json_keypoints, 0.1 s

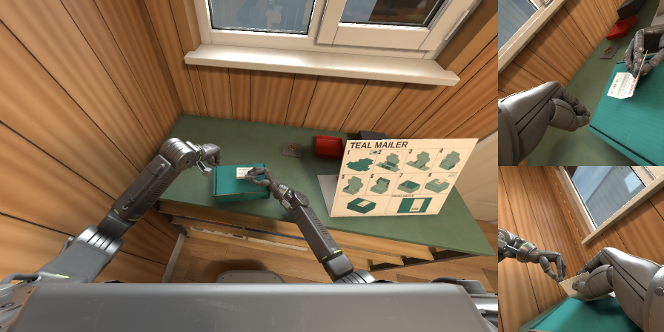R 468 3 117, 6 99 -8, 85 -1 52, 0, tips 13 34 103, 18 41 105, 3 41 104, -10 38 101, -22 40 91. L 515 122 136, 9 -5 -99, -87 48 -10, 0, tips 12 -34 104, 18 -41 105, 4 -41 105, -10 -42 102, -23 -43 92. Base. Head 0 54. Camera 126 0 654, 59 0 -81, 0 -100 0
{"right": {"points": [460.1, -116.2, 127.3, 459.3, 3.2, 111.9, 476.3, 3.0, 122.4], "thumb": [13.0, 33.8, 103.5], "index": [17.6, 41.4, 105.2], "middle": [3.4, 41.2, 103.5], "ring": [-9.8, 38.1, 101.5], "little": [-22.4, 40.4, 91.1]}, "left": {"points": [503.7, 127.8, 255.2, 506.1, 126.8, 134.8, 523.4, 117.1, 136.8], "thumb": [11.7, -33.8, 104.3], "index": [18.3, -40.7, 105.0], "middle": [4.0, -40.9, 105.0], "ring": [-10.4, -42.4, 102.4], "little": [-23.4, -43.4, 92.1]}, "base": [0.0, 0.0, 0.000], "head": [-0.002, 0.941]}

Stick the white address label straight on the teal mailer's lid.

{"right": {"points": [460.0, -116.3, 127.1, 459.2, 3.1, 111.8, 476.3, 2.9, 122.2], "thumb": [13.9, 57.8, 91.4], "index": [15.0, 18.3, 91.6], "middle": [3.5, 40.1, 103.1], "ring": [-9.2, 35.5, 100.4], "little": [-24.2, 37.2, 90.0]}, "left": {"points": [503.8, 127.5, 255.2, 506.1, 126.7, 134.8, 523.5, 116.9, 136.8], "thumb": [11.9, -37.7, 103.1], "index": [18.6, -40.6, 104.9], "middle": [3.3, -39.8, 104.0], "ring": [-10.4, -41.9, 101.6], "little": [-23.3, -43.3, 92.1]}, "base": [0.1, 0.1, 0.000], "head": [0.000, 0.941]}
